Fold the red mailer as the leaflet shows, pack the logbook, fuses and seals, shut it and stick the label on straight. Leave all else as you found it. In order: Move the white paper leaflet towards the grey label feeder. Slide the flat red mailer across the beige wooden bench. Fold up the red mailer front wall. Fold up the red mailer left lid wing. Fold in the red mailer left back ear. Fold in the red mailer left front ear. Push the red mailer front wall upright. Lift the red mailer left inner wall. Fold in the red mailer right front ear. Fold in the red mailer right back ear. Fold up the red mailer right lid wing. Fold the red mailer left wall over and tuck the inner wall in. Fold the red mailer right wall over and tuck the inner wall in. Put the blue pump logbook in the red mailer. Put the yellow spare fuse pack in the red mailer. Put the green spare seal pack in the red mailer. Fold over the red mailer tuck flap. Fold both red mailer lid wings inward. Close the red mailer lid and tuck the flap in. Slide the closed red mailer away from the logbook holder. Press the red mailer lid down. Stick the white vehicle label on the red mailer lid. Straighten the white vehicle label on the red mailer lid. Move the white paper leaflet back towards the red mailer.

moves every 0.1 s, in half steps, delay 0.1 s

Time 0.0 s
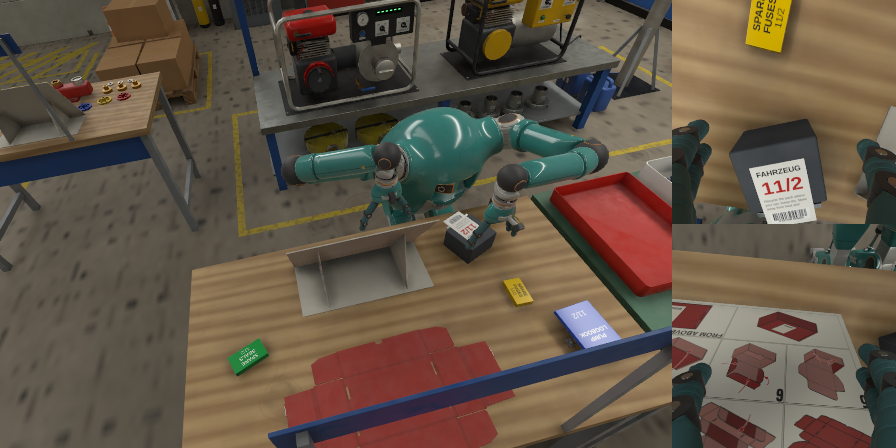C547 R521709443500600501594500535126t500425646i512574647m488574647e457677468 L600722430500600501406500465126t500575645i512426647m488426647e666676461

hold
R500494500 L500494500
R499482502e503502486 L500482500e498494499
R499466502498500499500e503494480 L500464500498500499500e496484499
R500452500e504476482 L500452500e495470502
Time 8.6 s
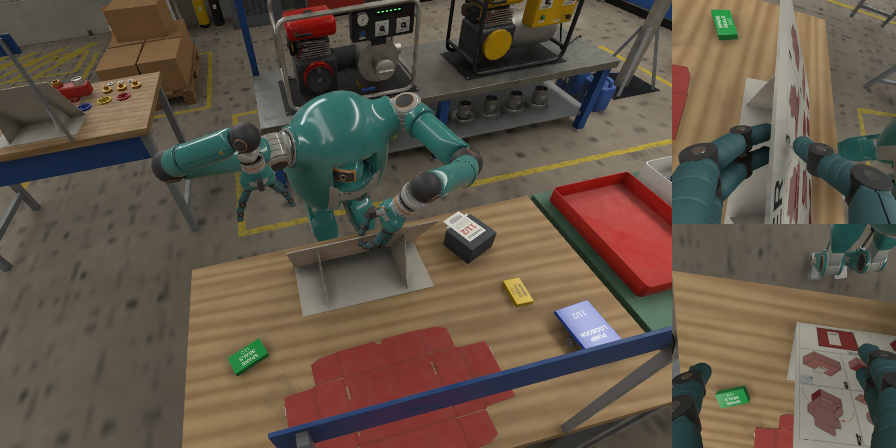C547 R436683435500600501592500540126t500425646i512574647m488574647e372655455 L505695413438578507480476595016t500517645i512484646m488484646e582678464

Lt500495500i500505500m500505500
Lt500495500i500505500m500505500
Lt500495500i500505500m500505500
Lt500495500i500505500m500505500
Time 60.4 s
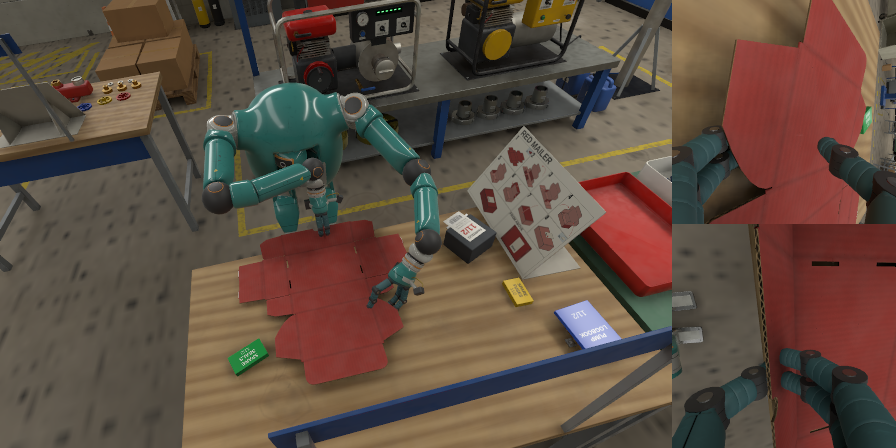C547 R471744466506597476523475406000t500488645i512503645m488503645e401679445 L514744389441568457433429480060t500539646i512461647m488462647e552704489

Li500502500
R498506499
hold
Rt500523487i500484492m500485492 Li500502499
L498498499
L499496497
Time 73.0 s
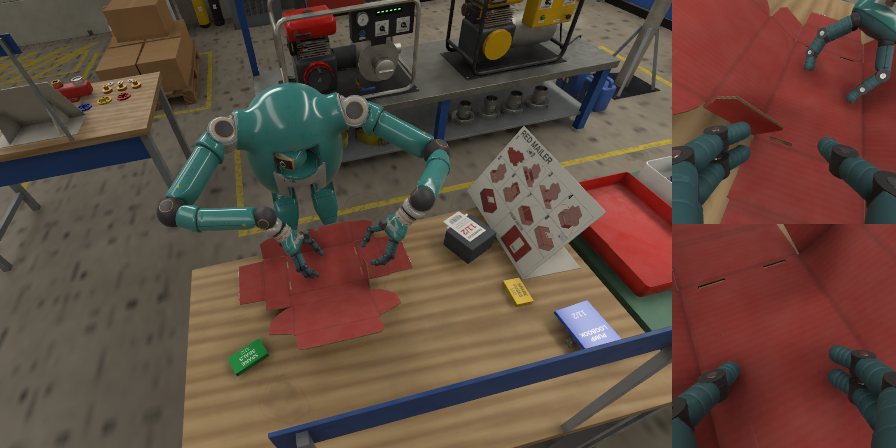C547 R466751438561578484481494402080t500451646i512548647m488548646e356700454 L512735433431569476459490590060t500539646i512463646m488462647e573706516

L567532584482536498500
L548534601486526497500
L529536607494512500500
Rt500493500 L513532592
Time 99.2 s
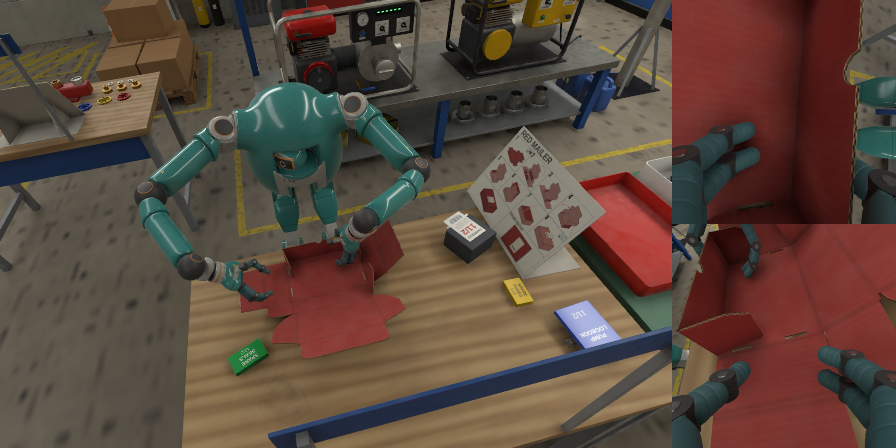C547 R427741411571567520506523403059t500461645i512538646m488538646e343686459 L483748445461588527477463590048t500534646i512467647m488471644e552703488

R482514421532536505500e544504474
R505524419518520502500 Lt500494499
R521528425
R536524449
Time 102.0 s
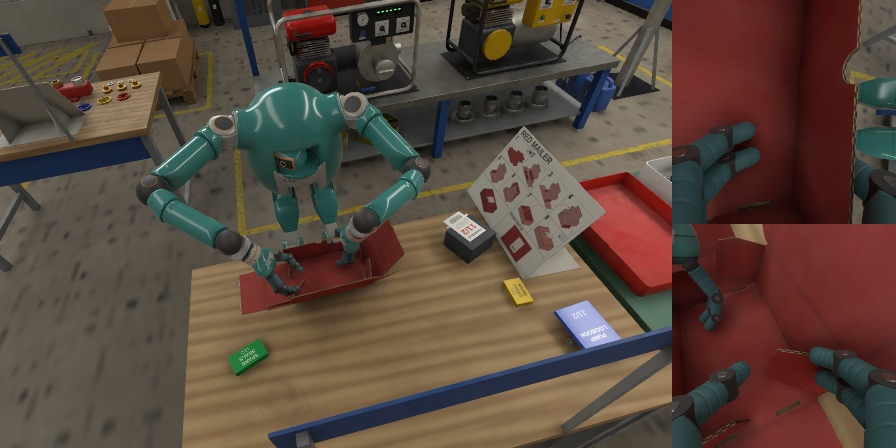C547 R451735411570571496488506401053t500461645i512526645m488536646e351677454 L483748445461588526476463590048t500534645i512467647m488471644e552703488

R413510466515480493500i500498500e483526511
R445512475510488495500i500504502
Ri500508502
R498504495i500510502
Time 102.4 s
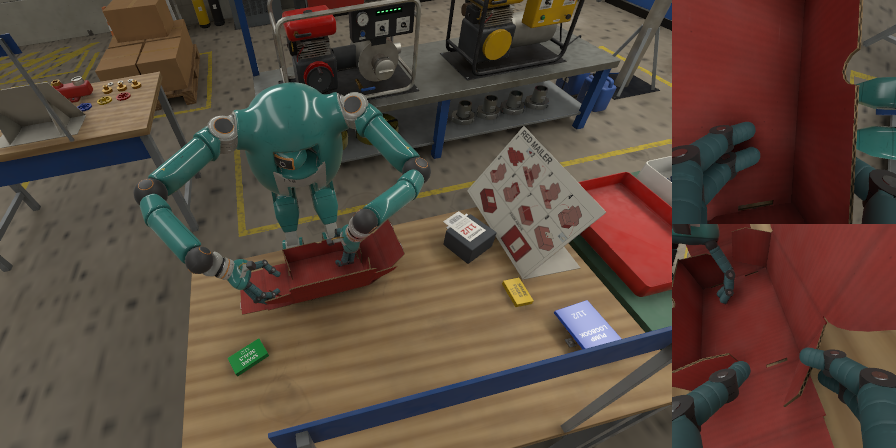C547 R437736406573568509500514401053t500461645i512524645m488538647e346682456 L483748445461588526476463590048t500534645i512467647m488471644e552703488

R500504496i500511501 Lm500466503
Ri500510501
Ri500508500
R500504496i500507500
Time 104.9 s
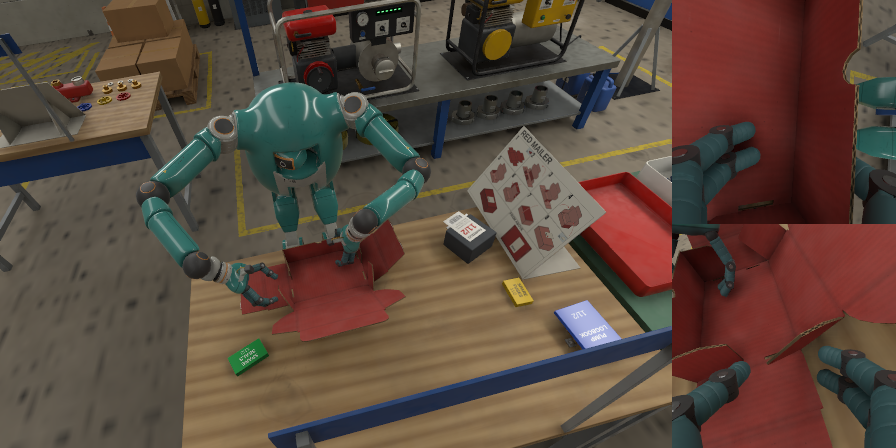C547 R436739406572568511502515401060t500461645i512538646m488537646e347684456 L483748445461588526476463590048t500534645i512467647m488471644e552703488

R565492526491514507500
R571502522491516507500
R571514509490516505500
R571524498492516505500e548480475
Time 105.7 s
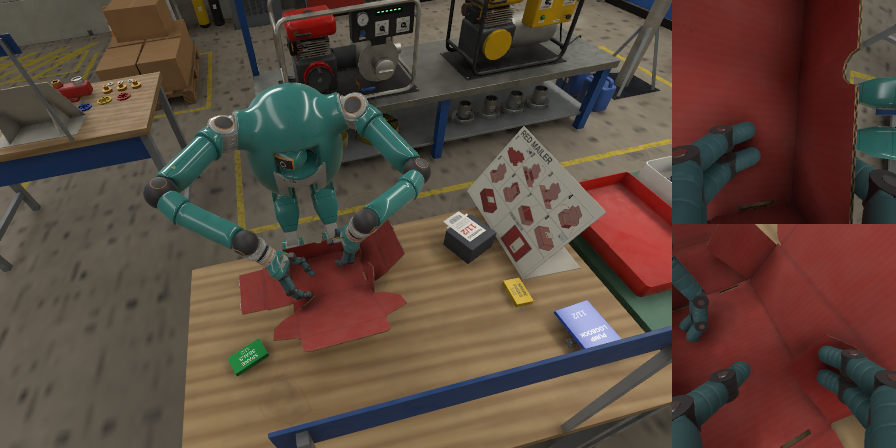C547 R462743411566574488481501402060t500461645i512538646m488537646e359676450 L484748445461588526476463590048t500534646i512467647m488472644e552703488

Rm500501500
R494500498501498498500 Lt500495499
R470482506506492496500 Lm500466503
R443464515511484493500
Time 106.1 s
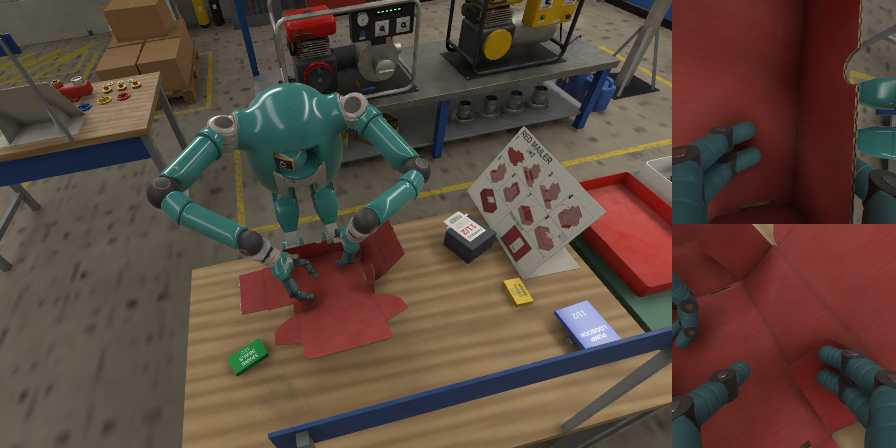C547 R463744411566574487480500402060t500461645i512538646m488537646e360675449 L484748445461588526476463590048t500535646i512467647m488472644e552703488

R424464508512480492500
R417478495512480492500
R413494476514480492500
R418506468513480494500
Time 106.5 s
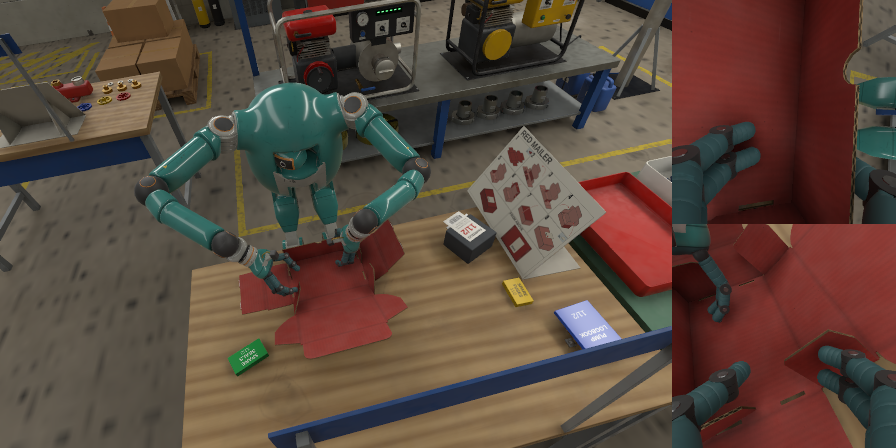C547 R448737412570571500492508401060t500461645i512538646m488538646e348678455 L484748445461588526476463590048t500534645i512467647m488472644e552703488

R450508475508486496500
hold
R500504496e503494499 Lt500495499
hold
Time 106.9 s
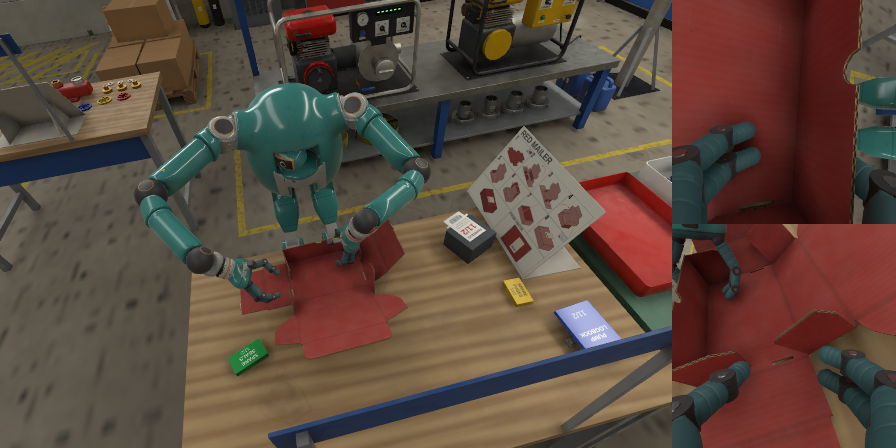C547 R437737408572568511502514401060t500461645i512538646m488538646e345682457 L484748445461588526476463590048t500534645i512467647m488472644e552703488

hold
R501504492508504496500t500496500i500504500m500504500
R500502489514508492500t500487500i500512500m500513500
R499504487514510490500t500481500i500520500m500520500 Lt500495500
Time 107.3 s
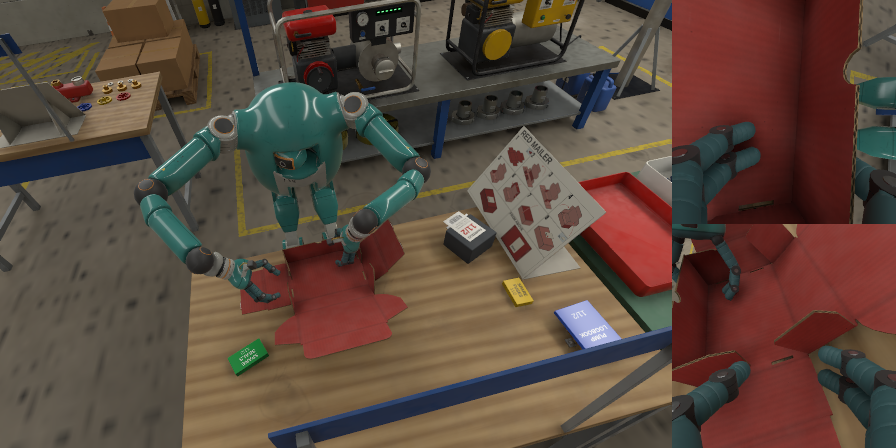C547 R437737408573568511501516401062t500460645i512539646m488539646e346682456 L484748445461588526476463590048t500534645i512467647m488472644e551703488

R498504489514510490500t500477500i500521500m500524500
R498502489516510491500t500476500i500520501m500523500
R499502487516510491500
R499504487514510490500t500492500i500510499m500508499
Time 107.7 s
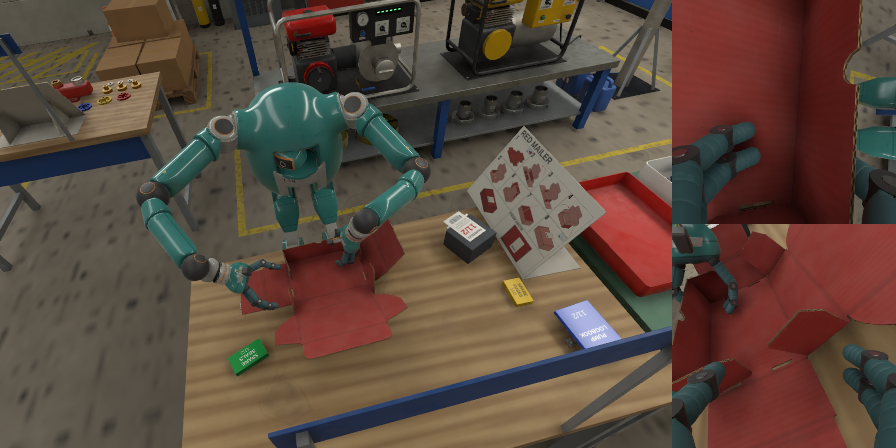C547 R436737406578561513495527404114t500434646i512563647m488566647e346685457 L484748445461588526476463590048t500534646i512467647m488472644e551703488

R499504487514510490500t500497500i500506499m500503500
R499504487516508491500e504526501
R501504485516508491500e506534502
R501508485516510491500e506536502
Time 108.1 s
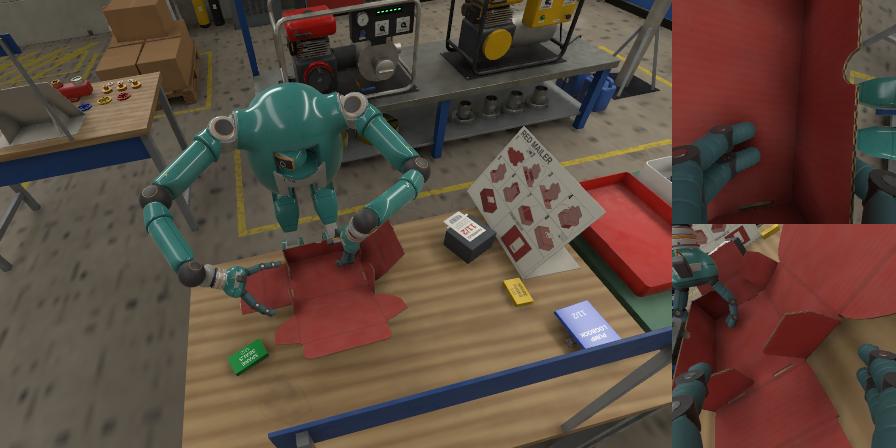C547 R436737404583553514490539409126t500425646i512574647m488574647e347691457 L484748445461588526476463590048t500534646i512467647m488472644e552703488

R502506482514510490500e508526501 Lt500494499
R506510477512508492500e517524495
R510512474508506495500e524524492
R516516474505504498500e531524490
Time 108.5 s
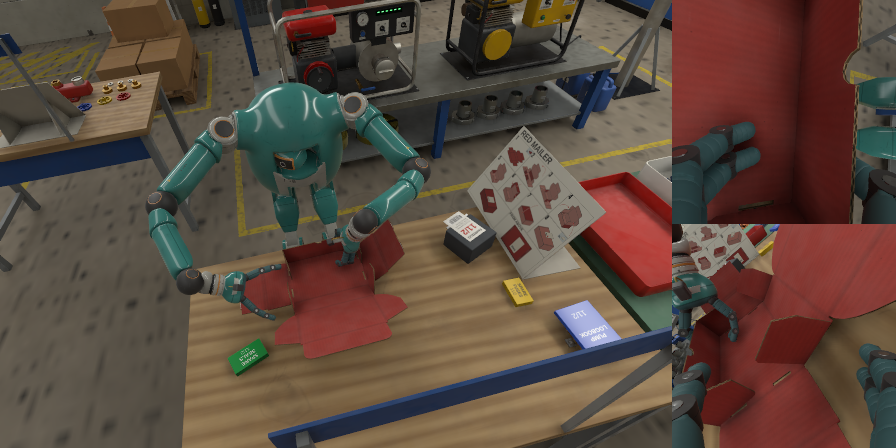C547 R436737401587547513487548413126t500425646i512574647m488574647e349695456 L483748445461588526476463590048t500534646i512467647m488472644e552703488

R520514475503502499500e532518488
R536512488501502498500
R554508499500502496500
R565502503500504496500
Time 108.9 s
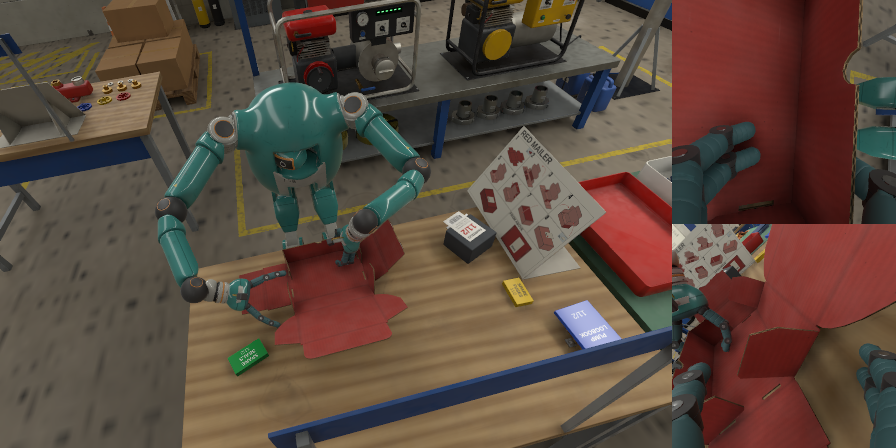C547 R441740397588545512486550415126t500425646i512574647m488574647e355700454 L483748445461588526476463590048t500534646i512467647m488472644e552703488

R564504505500504496500 Lt500495499
R556504506500502496500
R548502507498500493500
R529498513489498490500i500497501
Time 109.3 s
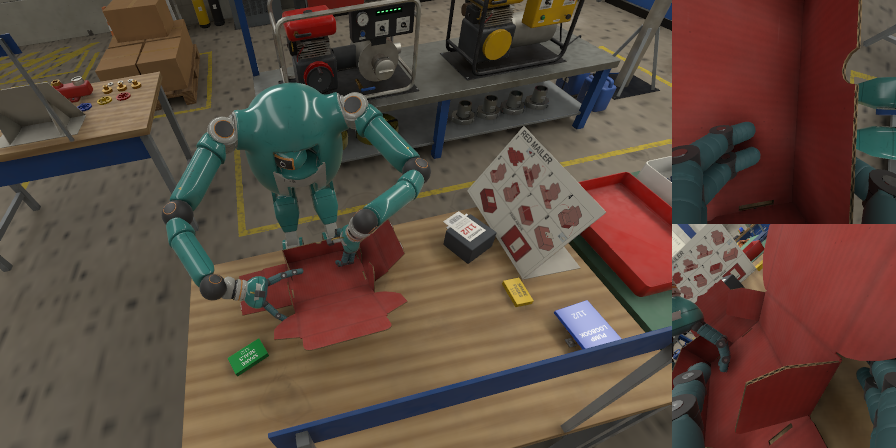C547 R454740399590542510486550415126t500425646i512576646m488574647e360702453 L484748445462588526476463590048t500534645i512467647m488472644e552703488

R507498526480492486500
R487496536473486480500e464526527
R478494543472482473500i500497502e466542534
R471494545474478473500e477550534
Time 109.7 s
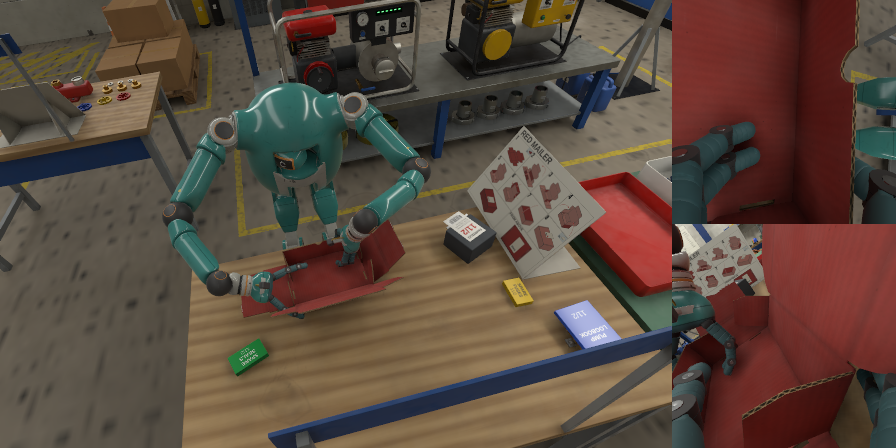C547 R456739404594534509494540409126t500425646i512575646m488574647e356707457 L484748445462589526476463590048t500533645i512467647m488471644e552702488

R471496545477474476500
R474504535475476480500i500497501 Lt500496500
R481514527475480487500
R490512515483488494500i500498500
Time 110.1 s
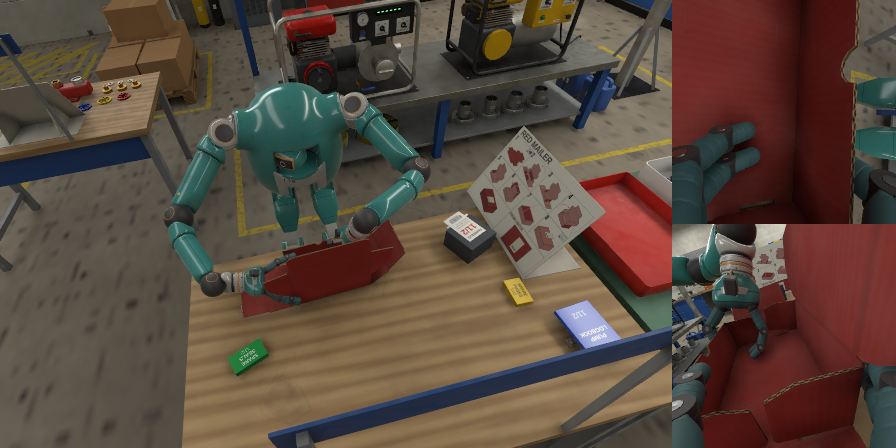C547 R449738414596518521517519403126t500425646i512573647m488574647e352717463 L484748445462589526476463590048t500534645i512467647m488471644e552702488

hold
R500504500500500500500
Lt500496499
R500504496m500498500
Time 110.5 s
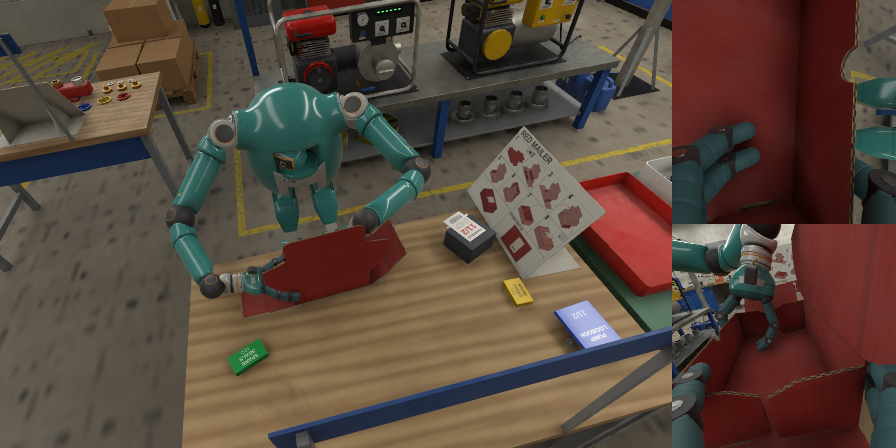C547 R448738416596518523521513403126t500425646i512573647m488575646e352717464 L484748445462589526476463590048t500534646i512467647m488471644e551702488

R501510492500500500500
R502514490 Lt500497500
R503518492i500500501 Lm500467504
R502520494m500499501
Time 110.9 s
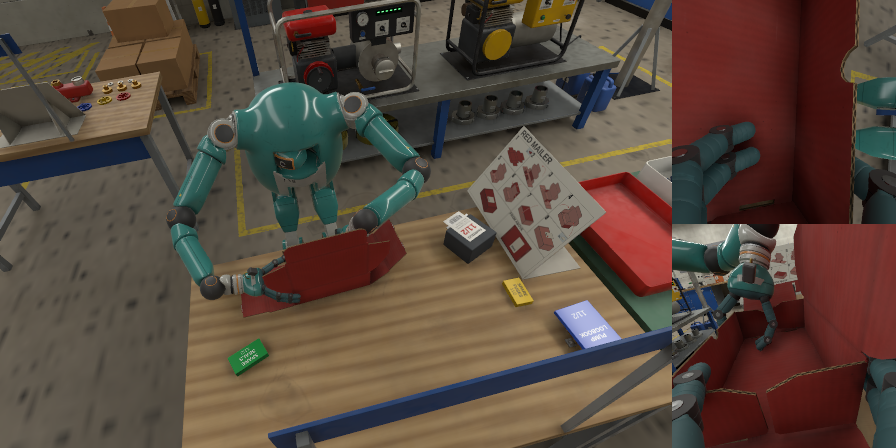C547 R448739415596517523521513403126t500424646i512573647m488574646e353718463 L484748445462589526476463590048t500534645i512467647m488471644e551702488

R501522496t500502500
R501526498
R499528497t500504501 Lt500497499
R498528499i500497500
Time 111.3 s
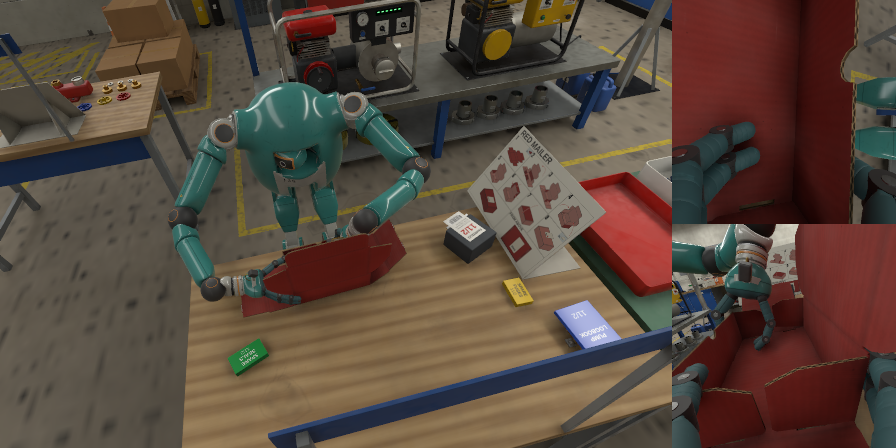C547 R449740415596517523520515403126t500423644i512575647m488574647e354718463 L484748445461589526476463590048t500534646i512467647m488471644e551702488

Rt500504502
Ri500497500
R498526499t500505502 Lt500498500
hold
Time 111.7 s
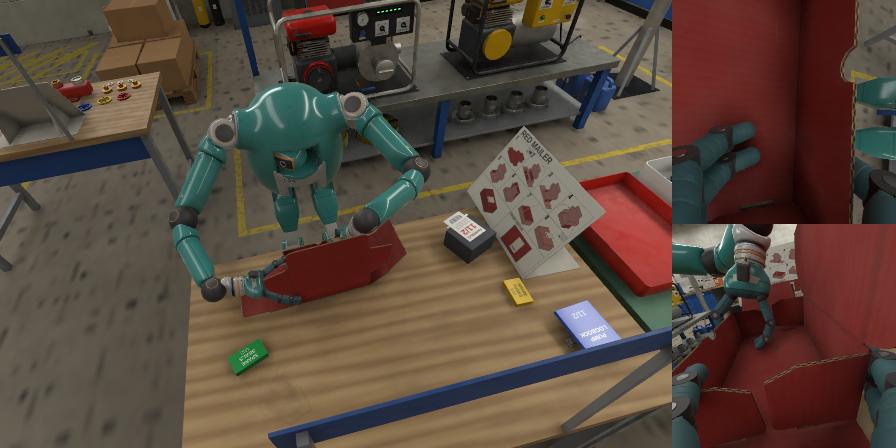C547 R449741415596517523520517404126t500424644i512573646m488574647e355718463 L484748445462589526476463590048t500534645i512467647m488471644e551702488

Rt500505503i500499501 L499532508t500501500i500498500m500465503
R498528499t500505503 L496506516
R498530499t500506503i500500501 L495472524t500501500m500465503
Rt500508503 L494432521t500502500m500469500
L501400513507496505500m500482498
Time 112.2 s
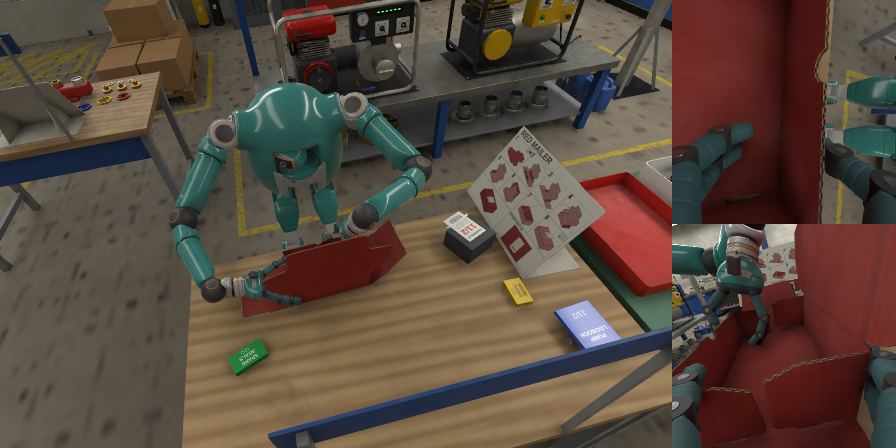C547 R449741414596517524521518404126t500422644i512574646m488574647e355718463 L483743448462588528476461589062t500535645i512465647m488446648e553701488

Rt500509504i500498501 L523398506511480510500m500516500
Rt500509504 L548412503515462516500t500501500m500525500
Rt500509504 L564428500518450520500m500523499
Rt500510504i500497501 L567434497520446520500m500512499
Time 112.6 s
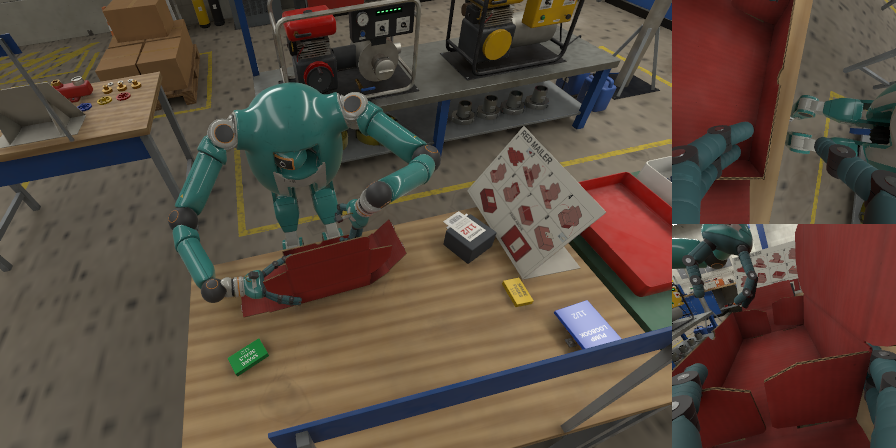C547 R449741414596517524521518404126t500422644i512575646m488574647e355718463 L489722450449582526463452580058t500536645i512465647m488457647e559694491

Rt500511504 L569438498520444520500
R498530499 L565442498519448518500
Rt500511504 L539466497513468511500
Rm500498500 L514490497
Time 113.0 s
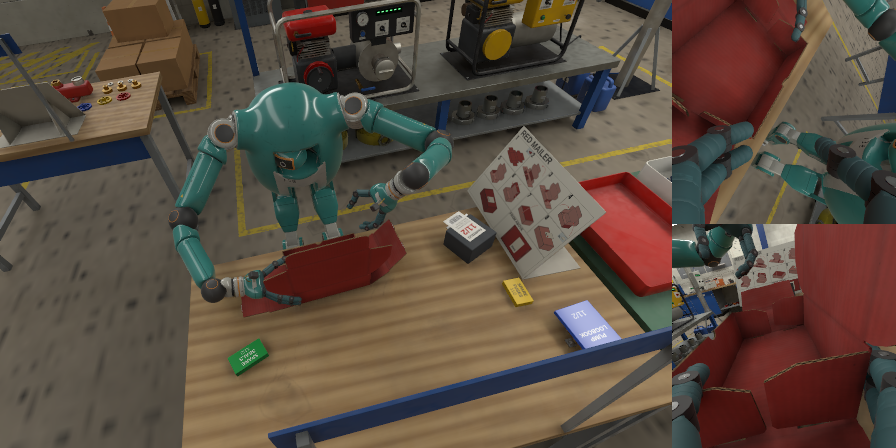C547 R449741414596517524521518404126t500424645i512574647m488574647e355718463 L503708449431571512444437554055t500536645i512465647m488464646e572690505

Rt500510504
Rt500510504
hold
R498530499
Rt500511505 L500504496
Rm500500501 L500506496
hold
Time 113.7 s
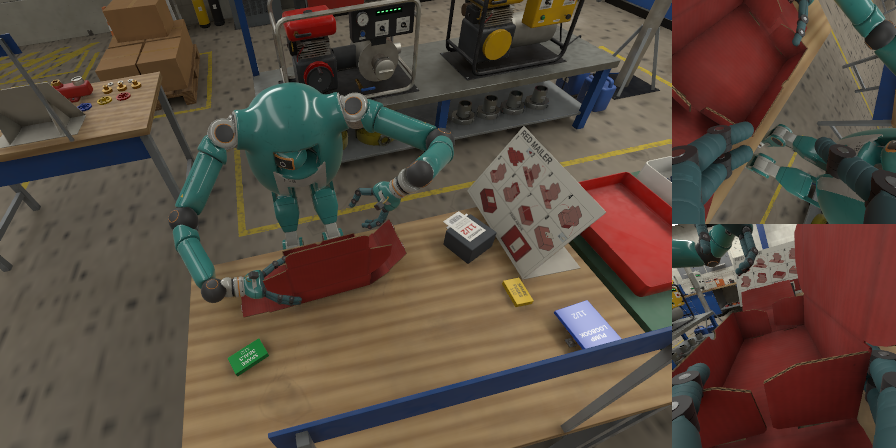C547 R449741415596517524521518404126t500424645i512574647m488573646e355718463 L503708449430571512444436553055t500536645i512465647m488464647e573689507

Rt500512505
Rt500513505m500498501
Ri500497501
L518506498504488506500t500492500i500509499m500508500
Rt500513505 L549510501512466513500t500488500i500512500m500512500
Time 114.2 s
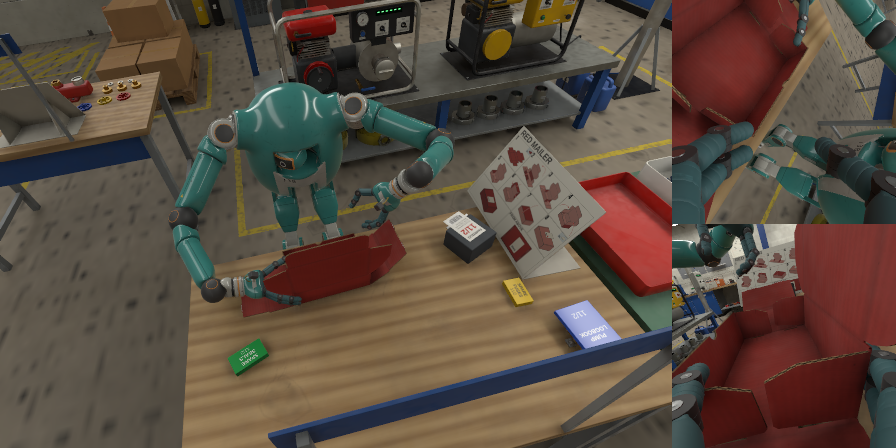C547 R449741415596517524521518404126t500424645i512574647m488575647e355718463 L503708449430571512444436553055t500536645i512465647m488464647e573689507

Rt500514504 L573514504517452517500t500488500i500512500m500512500e545492587
Rm500497500 L580516504519448518500t500497500i500502500m500502500
Rm500497501 L578516503518446520500t500490497i500509498m500508498
Ri500499501 L576516502518446520500t500498499i500503499m500502499
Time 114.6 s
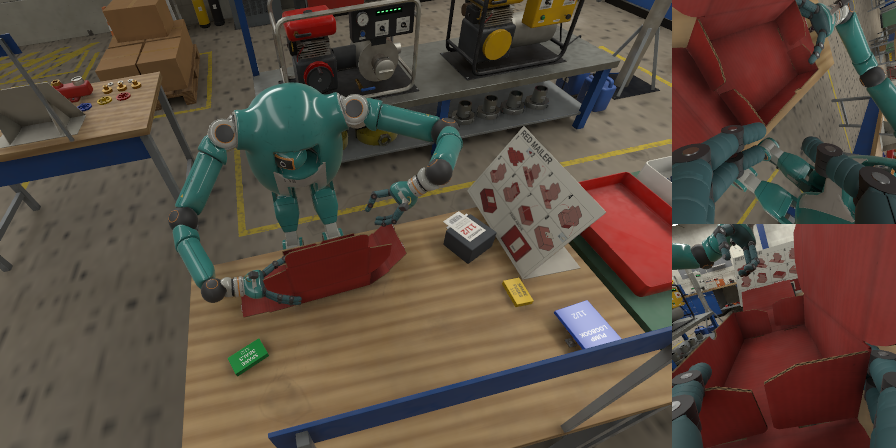C547 R449741415596517524521518404126t500426646i512573647m488574646e354718463 L518711450421561493439424523032t500525645i512476647m488475647e582687528

L575516504518448520500t500491497i500508498m500508498
Rt500511504 L575516504518448520500t500502502i500499501m500501501
L568526502517452517500t500498500i500502500m500501500
Rt500510504 L556544499515462512500t500504502i500497501m500498501
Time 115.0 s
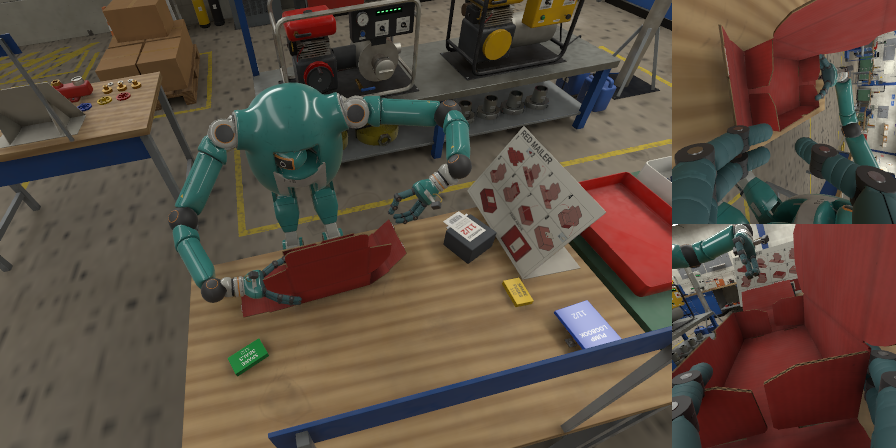C547 R449741415596517524521518404126t500426646i512575647m488574647e354718463 L533713451420553472447415493020t500518644i512482645m488481645e585682541

Ri500497500 L539562497510476508500m500499501
L521576495e500528506
L509580493
L505572491500500500500
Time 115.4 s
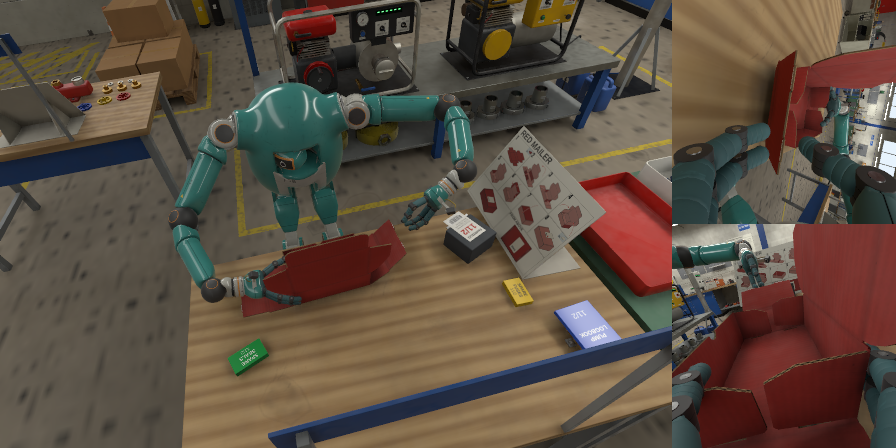C547 R449741415596517524521518404126t500425645i512573647m488574647e355718463 L541725451423550460456413477026t500522645i512479646m488479647e586683547

L490560488
Ri500500501 L464540476
L443514470499500502500
Rt500511505i500500501 L437490475499500504500
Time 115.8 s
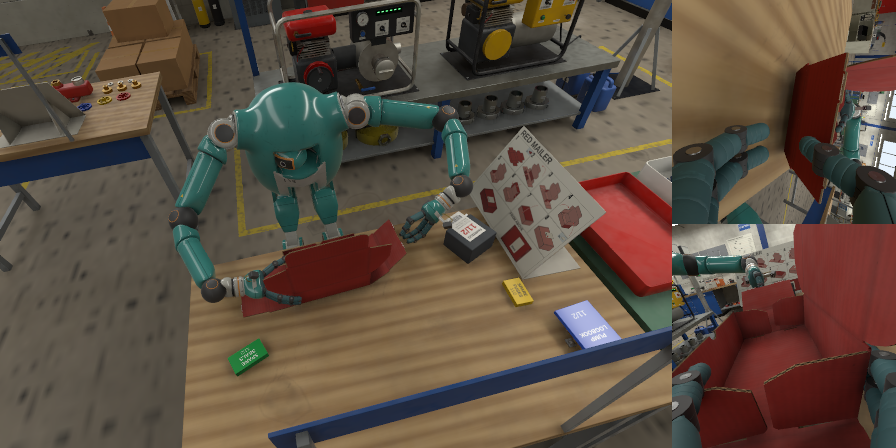C547 R449741415596517524521518404126t500425645i512574646m488574647e355718463 L537737447423549460456413477026t500522645i512479646m488479647e584693543

L437478479498498506500
Rm500498500 L435478480
L436484478500500500500
Rt500513505 L434488478
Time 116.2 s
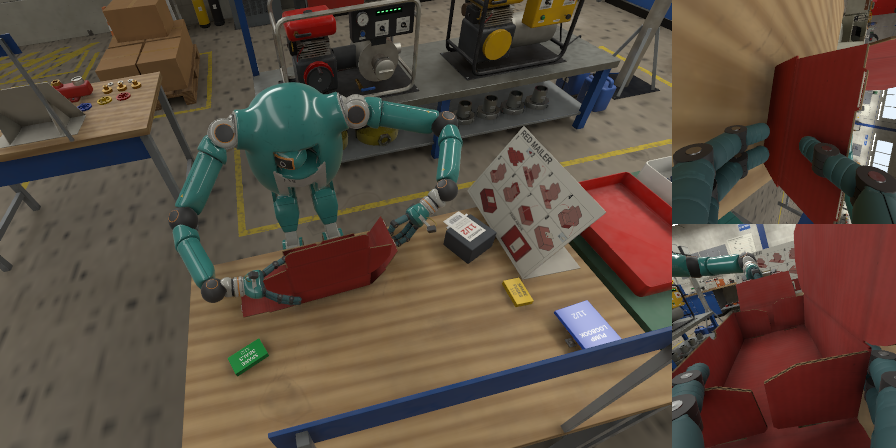C547 R449741415596517524521519404126t500424645i512575647m488574647e355718463 L525734444422547459459412478026t500522645i512479646m488479647e584694540

Ri500497501 L431498479501500496500
Rt500514505m500499501 L433506479504500495500
L440514482507500488500
L452518486512500479500
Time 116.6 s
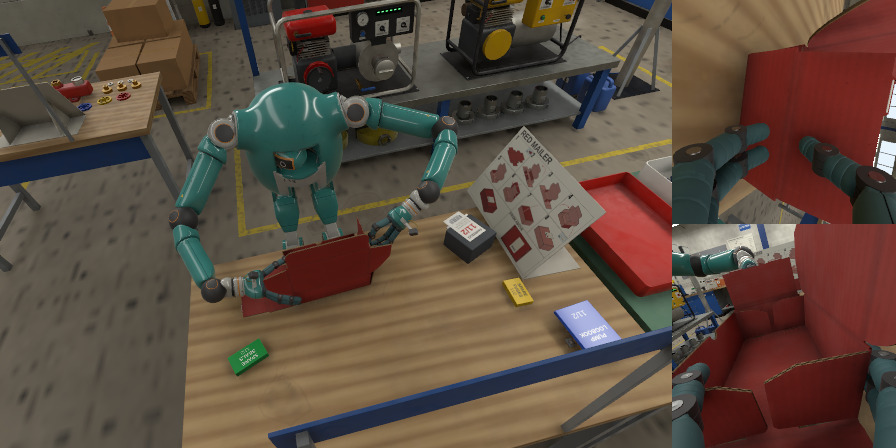C547 R449741415596517524521519404126t500424646i512575647m488574646e355718463 L511732440423549460456413477026t500522645i512479646m488479647e582695532

Rt500513504 L465518491516500468500
L472520494522500459500
L479520494526500452500
L481524493530500447500
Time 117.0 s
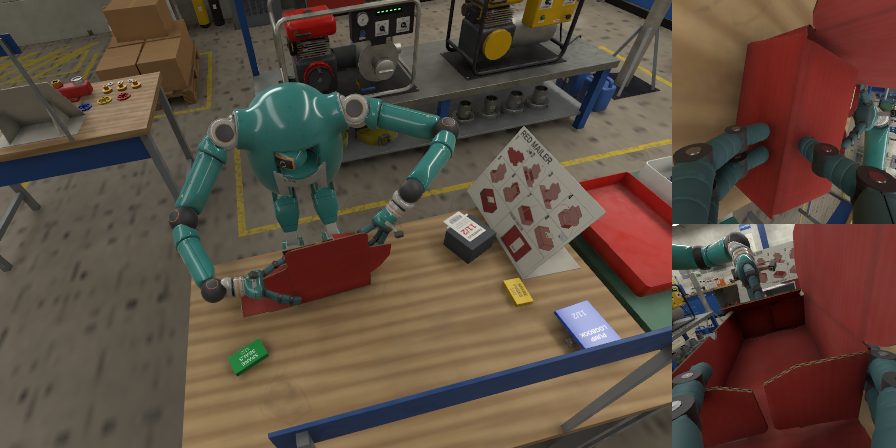C547 R449741415596517524521519404126t500426646i512574647m488574646e355718463 L503735438436568466439427469026t500522645i512479646m488478647e580688521

L484530492532500443500
Rt500510504 L486540493532502443500t500502502e441482401
L488546493530506443500t500500501i500501500m500503499
L490546492529510445500t500494499i500504499m500505499
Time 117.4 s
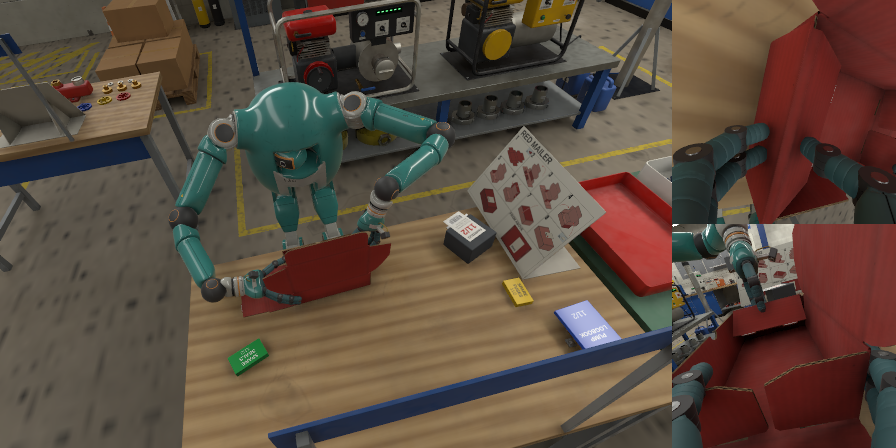C547 R449741415596517524521519404126t500426646i512574647m488574646e355718463 L501738438467593482417462458028t500524645i512479646m488477647e570682502

Ri500498500m500498501 L494534493522508457500t500492498
Rt500512504 L498520495510504478500t500493498i500504499m500506499
Li500505499m500508499
R499528497 L501510498503500499500t500498500i500504500m500506499
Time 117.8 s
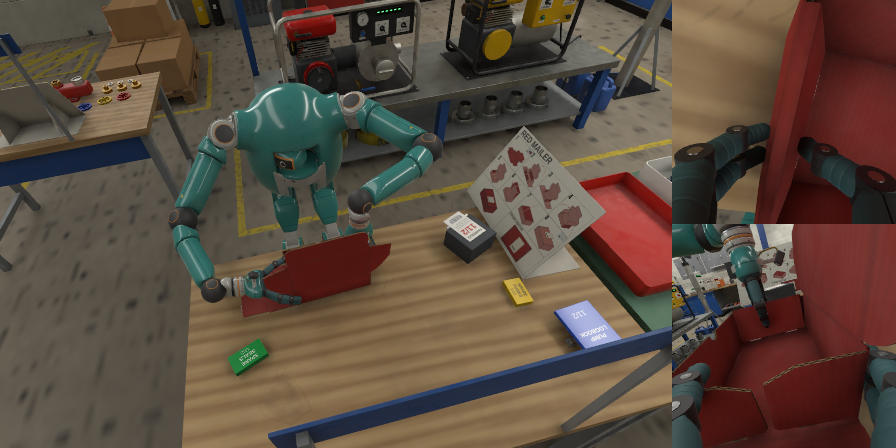C547 R449741415596517524521519404126t500425645i512573647m488574647e355718463 L500744437494600497409494460023t500519644i512481646m488478647e558680488

Lt500499500i500502500m500505499
L501508498i500502500m500505499
R499524497i500500501 L504508500501502503500t500493497i500507497m500510497
R499520497 L506508500500502504500t500492497i500508497
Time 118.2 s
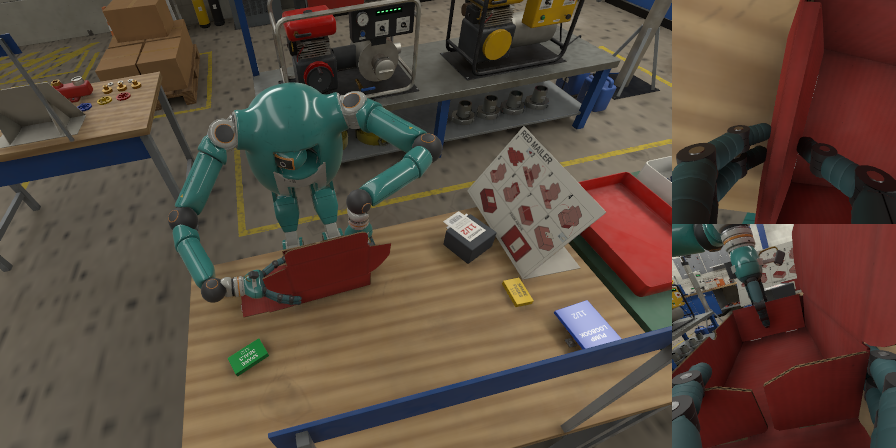C547 R449741415596517524521519404126t500426645i512573647m488574647e354718463 L500744437495600497409495460022t500519644i512481646m488478647e558680488

R499516497t500510504 L508508501500502506500t500491497i500508497m500511497
Ri500499500 L508504501499504508500t500491497
R499516497t500509504 L511504500497504508500t500490497i500506499m500509498
L511502500498502506500t500490496i500506499m500508498
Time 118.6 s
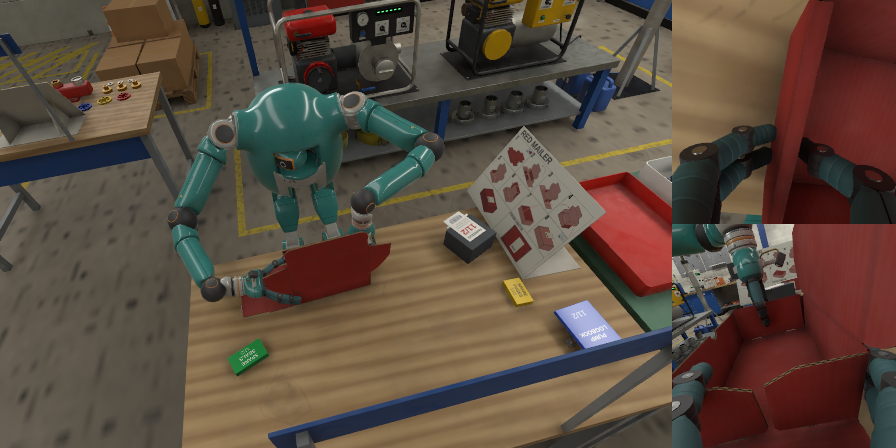C547 R449740415596517524521518404126t500426646i512574647m488574647e354718463 L501745437491600496408491462014t500516643i512486644m488484645e560681490

Rm500497501 Lt500489496i500506499m500508498
Rt500508503 Lt500488496i500506499m500508498
Lt500487495m500508498
L503502499t500487494i500507498m500509497
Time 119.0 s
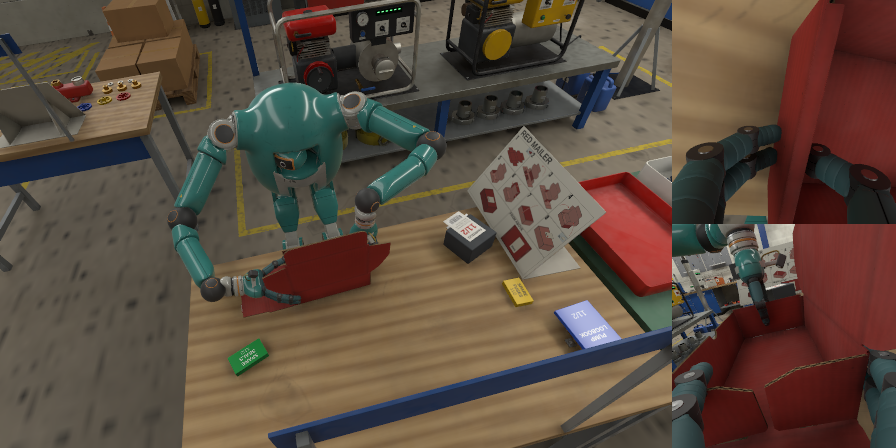C547 R448740415596517524521517404126t500426646i512573647m488574647e354718463 L502745438489599495408488463006t500513643i512491644m488488645e562681492

Ri500501500 Lt500485493i500508497m500511496
Rt500507502 Li500509497
Rm500498500 Lt500484492m500511496
Rm500499500 Lt500483492i500509497m500512496
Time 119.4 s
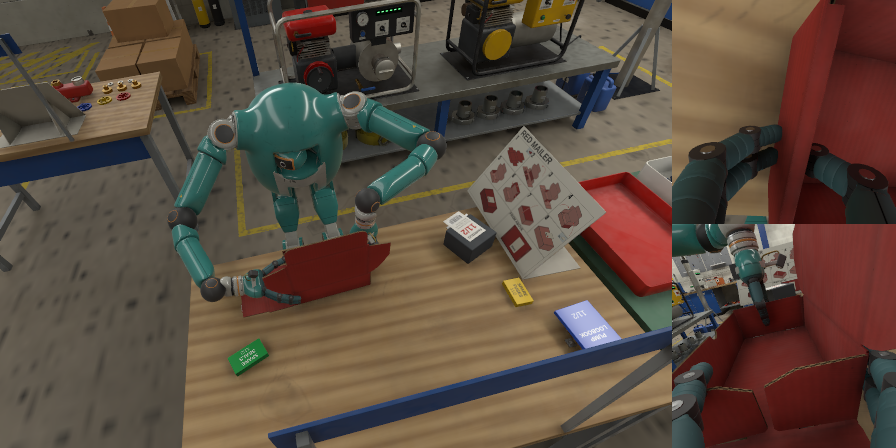C547 R448740415596517524521517404126t500426646i512574646m488573647e354718463 L502745438489599495408488463005t500512643i512492644m488489645e562681492

R501516498t500507501i500497500 Lt500482491i500510496m500513495
R500502494496500500500t500511500i500488500m500501500 Lt500481490i500511495m500514495
R500482489498500499500t500512500i500488500 Lt500480489i500512495
R488472487499500497500t500510500i500496500
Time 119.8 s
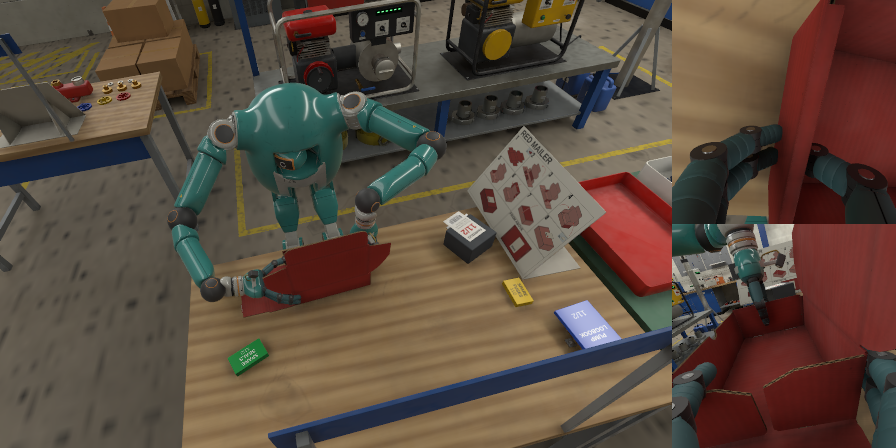C547 R449740414595518524521517404120t500433646i512567647m488574646e354718463 L502745438489599495408488463004t500512643i512492645m488489645e562681492

R469476486t500507499i500506500
R440484484t500505500e482496508 Lm500515494
R415486481t500504500
R417486488494498500500t500504500
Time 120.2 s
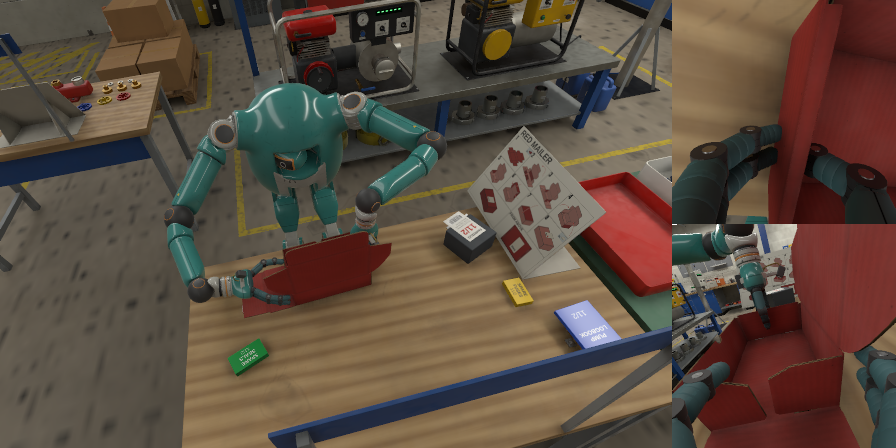C547 R439735411596517524521517404113t500443646i512571647m488574646e352716463 L503745438489599496408488463004t500511643i512492645m488489646e562681492

R436482500485496499500t500504500
R465472521465492498500
R487458540441486497500t500502500
R499450549430484498500
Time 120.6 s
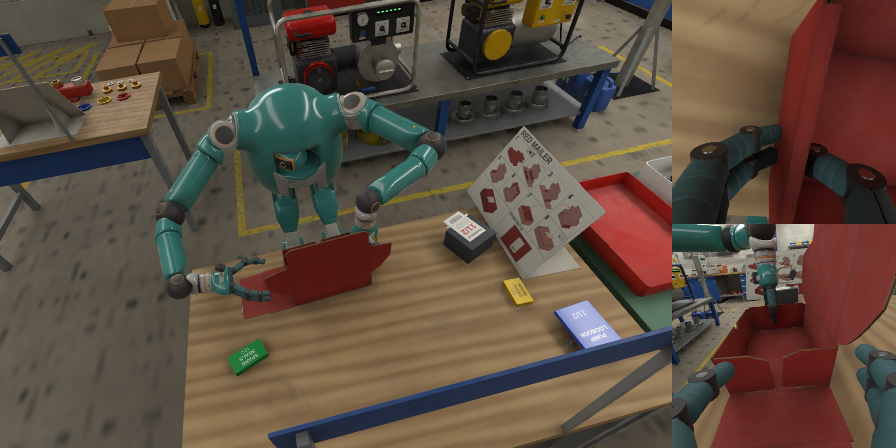C547 R428729412595520524525498403109t500447646i512571647m488574646e345713466 L502745437489599496408488463004t500511643i512492645m488489646e562681492

R500446551425482496500t500501500e453478529
R506448553425482496500t500499500
R513450556425482496500t500498501i500493502m500493502
R541464558429484497500t500491500i500498500m500498500
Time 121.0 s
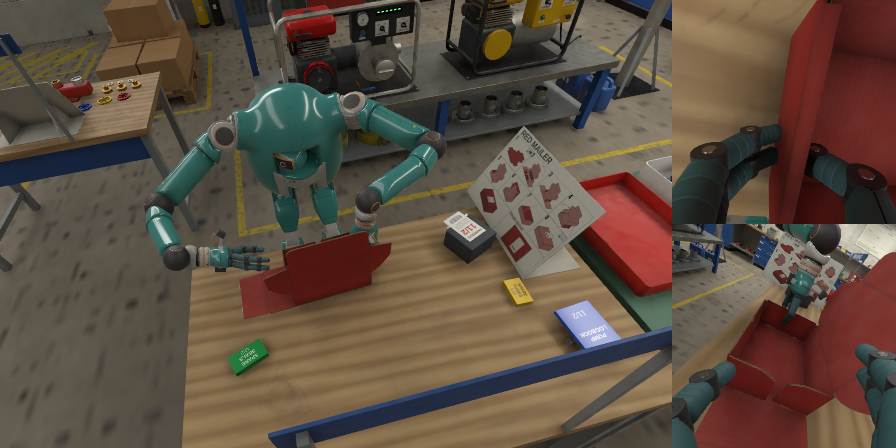C547 R428718424593531521535447423108t500447646i512571647m488574647e335709472 L502745437489599496408488463004t500511643i512492645m488489645e562681492

R570478553433484497500t500501500i500491500m500491500
R595492548441486497500t500504499i500491499m500490499e521510484
R609504545449488498500i500490499m500490499e536512471
R614510542454490498500i500490499m500490499e549516465
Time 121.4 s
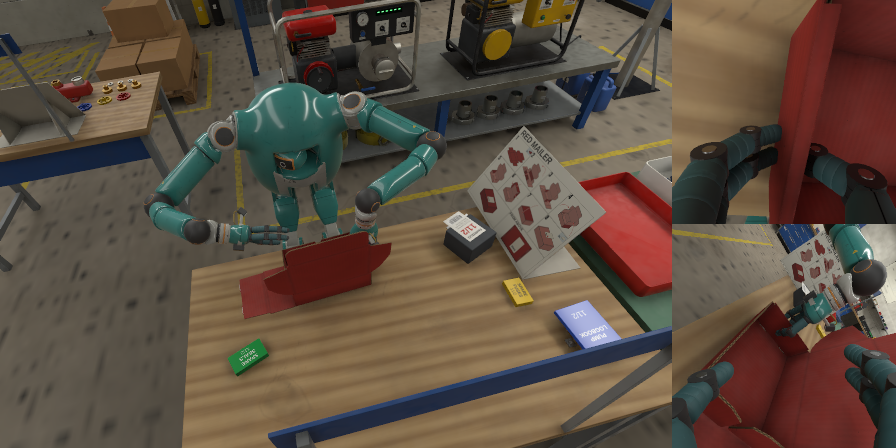C547 R444714435592538514540417461097t500447646i512560647m488562647e334710473 L502745438489599496408488463004t500511643i512492645m488489645e562681492

R615512540454490498500t500502500i500489500m500489500e557516461
R616512539456490499500t500503500i500488500m500488500
R617512541456490499500t500505500i500488500m500488500
R615512540456492499500t500506500i500488500m500488500
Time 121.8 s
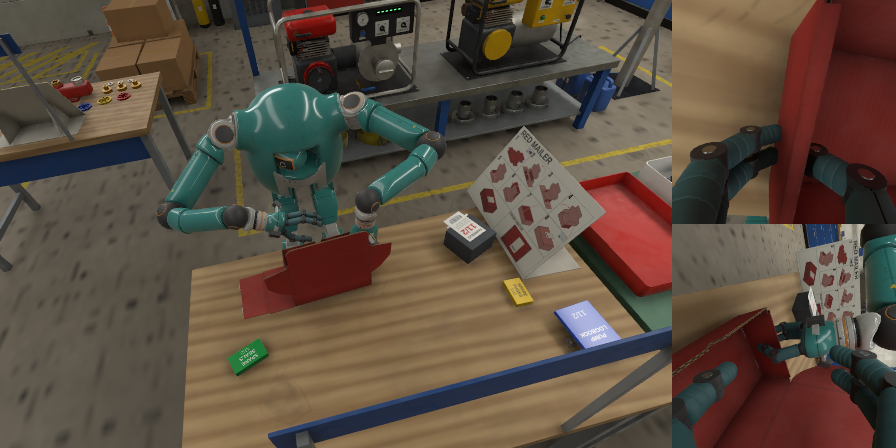C547 R472716445591540508540408499078t500451645i512544647m488547647e351713462 L502745438489599496408488463004t500511643i512492645m488489645e562681492

R615512540454492498500t500507500i500495500m500490500
R616512539454492498500t500507500i500496500m500495500
R613512540456490499500t500507500m500496500
R576508526470494500500i500492499m500492499
